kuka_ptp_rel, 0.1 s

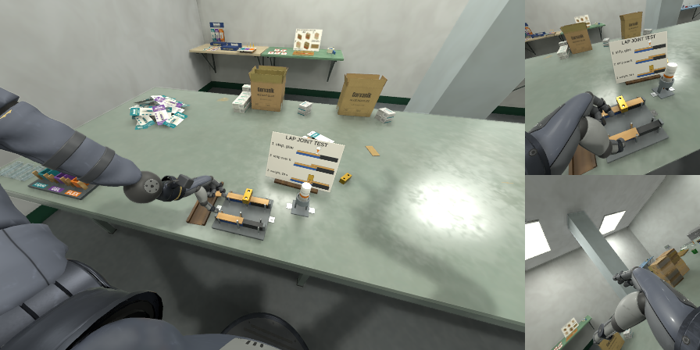R joints 96 47 -37 116 21 -90 114, 540 -278 716, 94 33 -2, 31 -88 37, 96, tips 15 -12 123, 21 106 124, 4 106 125, -13 107 122, -28 104 102. L joints -28 133 -16 137 142 23 5, 409 258 148, 5 -47 -88, -100 -6 -2, 30, tips 15 -16 124, 15 -77 125, 6 -44 74, -10 -41 66, -22 -40 59. Torso joints 696. Base. Head 17 45. Camera 128 24 609, 67 21 -71, 30 -95 0

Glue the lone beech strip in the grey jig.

L: PTP_REL {A1 0.95, A2 -1.58, A3 -0.28, A4 -0.43, A5 -1.07, A6 -1.12, A7 0.41}
L: GRIP(29.9)
